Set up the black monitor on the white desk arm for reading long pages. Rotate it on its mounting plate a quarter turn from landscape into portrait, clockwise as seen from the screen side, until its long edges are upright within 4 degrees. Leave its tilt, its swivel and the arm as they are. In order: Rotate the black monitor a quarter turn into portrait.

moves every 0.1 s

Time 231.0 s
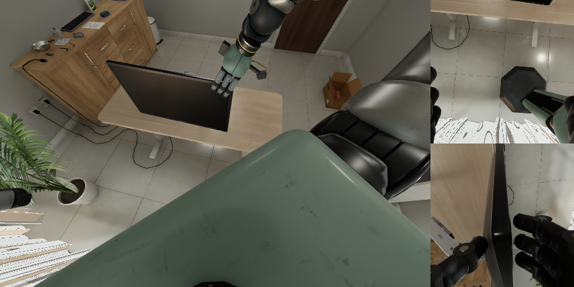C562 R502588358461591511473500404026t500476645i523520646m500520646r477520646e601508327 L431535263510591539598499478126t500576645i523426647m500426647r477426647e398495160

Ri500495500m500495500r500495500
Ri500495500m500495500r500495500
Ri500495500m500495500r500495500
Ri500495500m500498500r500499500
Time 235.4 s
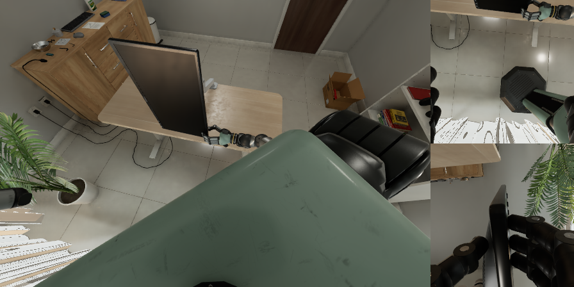C562 R482670362404506527472499404020t500476644i523513646m500514646r477514647e586623287 L431535263510591540598499478126t500576645i523426647m500426647r477426647e398494160

R493507500501500504500
R497505499500500502500
R499503498500500501500
hold
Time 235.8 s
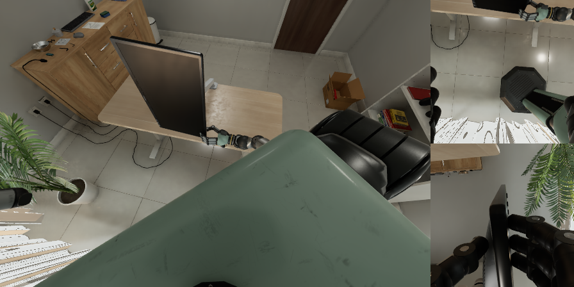C562 R480671362404501528472499404020t500476644i523514646m500514646r477514646e583624288 L431535263510591540598499478126t500576645i523426647m500426647r477426647e398495160

hold
R502497500500500499500
R504493502
R504491503500500499500
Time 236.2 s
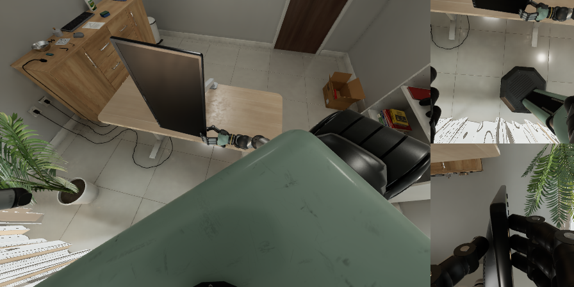C562 R481671362404503527473499404020t500477644i523514646m500514646r477515647e584624288 L431535263510591539598499478126t500576645i523426647m500426647r477426647e398494160

R503489504
hold
R501494500
hold
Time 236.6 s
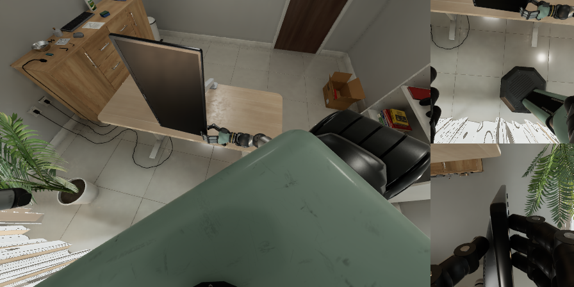C562 R482669363404504527473499404020t500477644i523514646m500515646r477515646e585623288 L431535263510591539598499478126t500576645i523426647m500426647r477426647e398494160

R500497499
Rt500510497i500495498m500494498r500494498
Rt500504499i500498499m500498499r500498499
Rt500499500i500501500m500501500r500501500
hold
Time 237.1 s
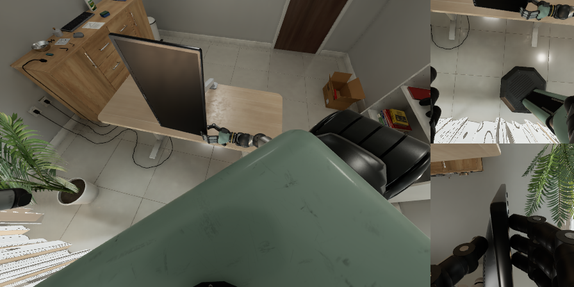C562 R482668363404503527473499404023t500476645i523515646m500516646r477516647e585623288 L431535263510591540598499478126t500576645i523426647m500426647r477426647e398495160

Rt500499500i500501500m500501500r500501500
Ri500501500m500501500r500501500
Rt500497500i500503500m500503500r500503500
Rt500495500i500504500m500504500r500504500
hold
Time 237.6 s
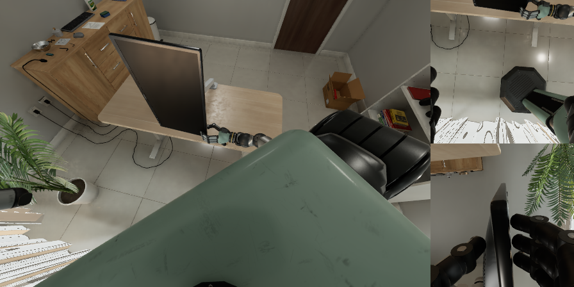C562 R481668364404503527472499404028t500473645i523518646m500518646r477519647e585623288 L431535263510591539598499478126t500576645i523426647m500426647r477426647e398495160

Rt500498500i500505500m500505500r500505500
R502500499i500505500m500505500r500505500
R507500497t500497500i500508500m500508500r500507500
R514499495t500493500i500510500m500509500r500509500
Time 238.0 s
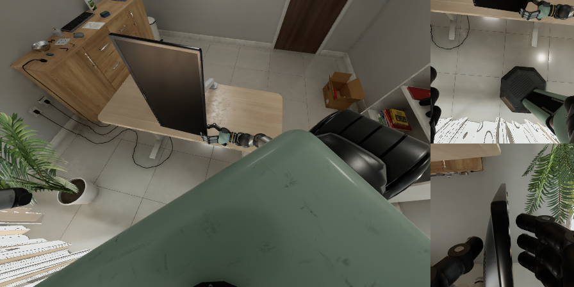C562 R483669363404503527472499404036t500470645i523524647m500524647r477525647e586623288 L431535263510591539598499478126t500576645i523426647m500426647r477426647e398494160

R521499493500500499500t500490500i500511500m500511500r500511500
R528500491499500498500t500488500i500512500m500511500r500512500
R534500489499500497500t500488500i500512500m500512500r500512500e521489486
R538500486499500495500t500490500i500510500m500510500r500510500
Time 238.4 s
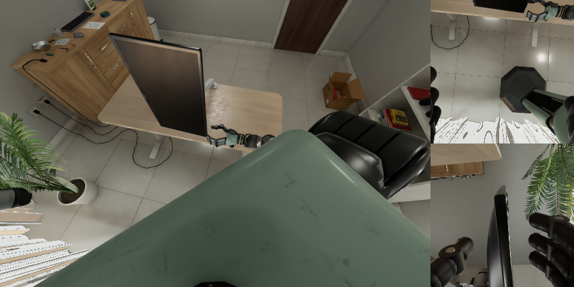C562 R492669361404506528472499404057t500461645i523536647m500535647r477536647e594619283 L431535263510591539598499478126t500576645i523426647m500426647r477426647e398495160

R538501483498500492500t500494500
R534503482497500489500t500498500
R525506481496500487500
R516508481496500486500
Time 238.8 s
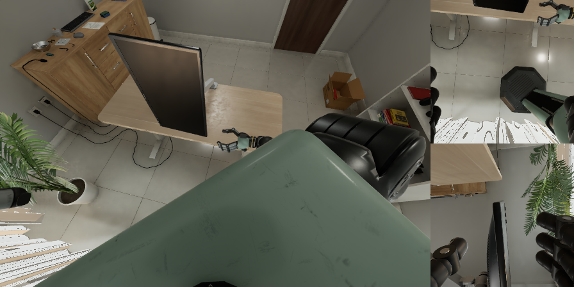C562 R507670354406520527472499404072t500454645i523543647m500543647r477543647e605610277 L431534263510591540598499478126t500576645i523426647m500426647r477426647e398494160

R509508484497500486500
R504508486497500488500
R500507489497500491500
R499505492498500493500
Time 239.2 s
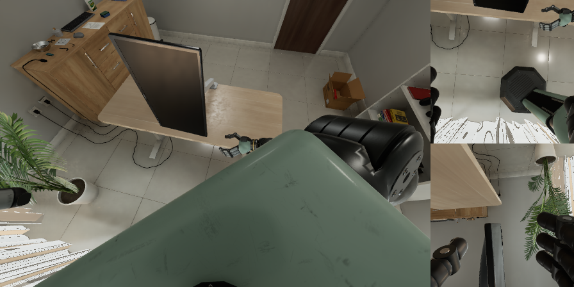C562 R511675347412540526472500404072t500454645i523544647m500543647r477544647e609606274 L431534263510591540598499478126t500576645i523426647m500426647r477426647e398494160

hold
hold
hold
hold
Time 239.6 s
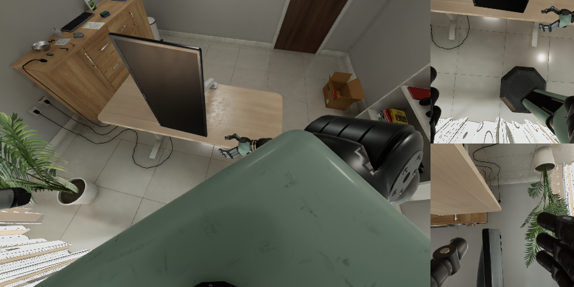C562 R510675346414544525472500404072t500454645i523544647m500543647r477544647e610605274 L431534263510591540598499478126t500576645i523426647m500426647r477426647e398494160

hold
hold
hold
hold
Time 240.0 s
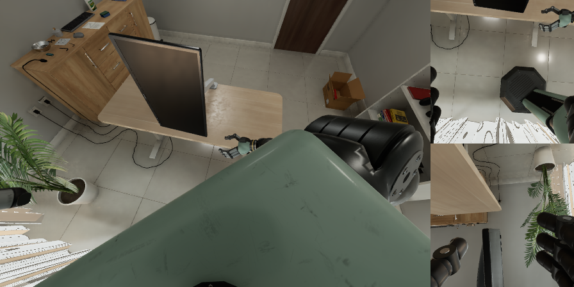C562 R510675346414543525472500404072t500454645i523544647m500543647r477544647e610605274 L431534263510591540598499478126t500576645i523426647m500426647r477426647e398494160

hold
hold
hold
hold
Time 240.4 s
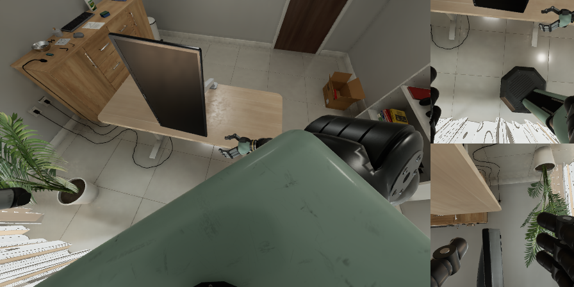C562 R510675346414543525472500404072t500454645i523544647m500543647r477544647e610605274 L431534263510591540598499478126t500576645i523426647m500426647r477426647e398494160

done
